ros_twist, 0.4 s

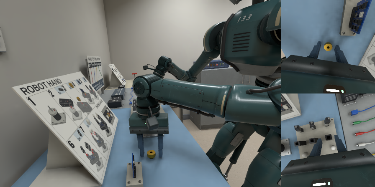R 462 -240 94, 53 1 -85, 1 -100 -1, 42. L 493 212 18, 0 0 -100, 98 -20 0, 46. Base. Camera 520 631 301, -2 -97 -22, -100 4 -8

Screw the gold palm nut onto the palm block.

right_twist: {linear: {x: 0.000, y: 0.000, z: 0.000}, angular: {x: 0.00, y: 0.00, z: 0.00}}
right_gripper: {position: 0.042}
left_twist: {linear: {x: 0.000, y: 0.000, z: -0.005}, angular: {x: 0.00, y: 0.00, z: 0.00}}
left_gripper: {position: 0.046}
cmd_vel: {linear: {x: 0.000, y: 0.000}, angular: {z: 0.000}}
